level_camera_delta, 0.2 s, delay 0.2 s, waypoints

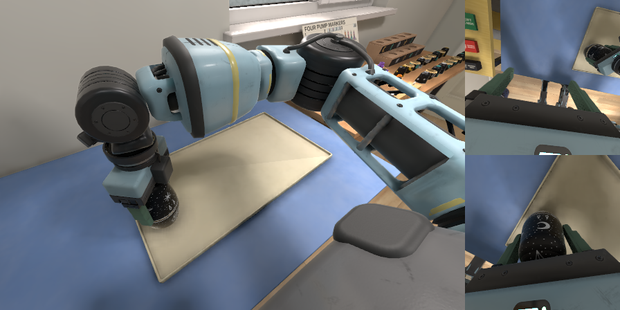R -154 319 195, -6 100 -1, 9 1 100, 79. L -327 71 9, 0 100 0, 83 0 56, 110. Base. Head -34 45. Camera 396, 0 71 71, 100 0 0

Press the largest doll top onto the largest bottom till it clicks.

R500504500500500494487 L500500500 B500500500 E501500
